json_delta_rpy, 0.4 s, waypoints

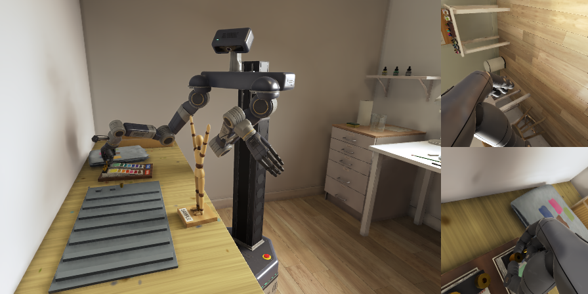R 499 -478 51, 0 1 -100, 2 -100 -1, 4, tips 18 34 106, 18 61 108, 7 44 65, -10 42 57, -22 41 52. L 200 342 185, -70 29 -65, -58 -76 29, 96, tips 15 12 123, 21 -106 124, 4 -106 125, -13 -107 122, -28 -104 102. Base. Camera 1057 882 533, -70 -66 -27, -69 72 1

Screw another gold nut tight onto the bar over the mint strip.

{"right": {"position": {"x": 0.1, "y": -2.3, "z": 0.8}, "rotation": {"roll": -0.3, "pitch": 0.2, "yaw": 32.6}, "grip": 0.09, "thumb": {"thumb_x": -0.2, "thumb_y": -3.1, "thumb_z": 0.2}, "index": {"index_x": 0.0, "index_y": 3.1, "index_z": 0.2}, "middle": {"middle_x": 0.0, "middle_y": -1.0, "middle_z": -1.3}, "ring": {"ring_x": 0.2, "ring_y": -0.7, "ring_z": 0.3}, "little": {"little_x": 0.7, "little_y": -0.2, "little_z": -0.5}}, "left": {"position": {"x": -0.7, "y": -0.3, "z": 0.3}, "rotation": {"roll": -0.1, "pitch": 0.0, "yaw": 0.0}}, "base": {"forward": 0.1, "left": -0.1, "turn_left": 0.0}}
